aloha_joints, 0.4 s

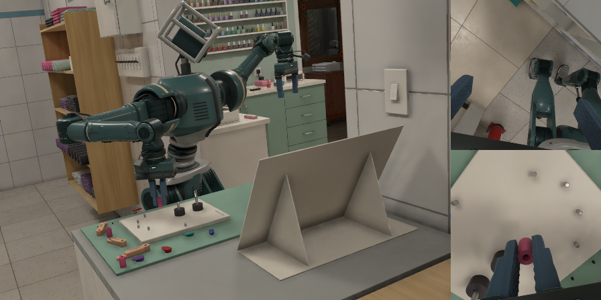R joints 93 103 -94 114 -91 90 -109, 297 -498 83, -1 0 -100, -87 -50 1, 15. L joints -9 121 37 124 -51 92 -133, 307 281 278, 0 0 -100, 0 -100 0, 110. Torso joints 383. Base. Camera 1291 -1471 529, -59 78 -22, 81 58 -11
[-0.157, 2.105, 0.642, 2.161, -0.887, 1.610, -2.320, 1.00, 1.632, 1.794, -1.644, 1.987, -1.588, 1.573, -1.901, 0.13, 0.383, 0.000, 0.000, 0.000]

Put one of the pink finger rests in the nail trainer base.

[-0.156, 2.104, 0.642, 2.163, -0.887, 1.610, -2.318, 1.00, 1.600, 1.519, -1.624, 1.695, -1.577, 1.551, -1.919, 0.00, 0.384, 0.000, 0.000, 0.000]
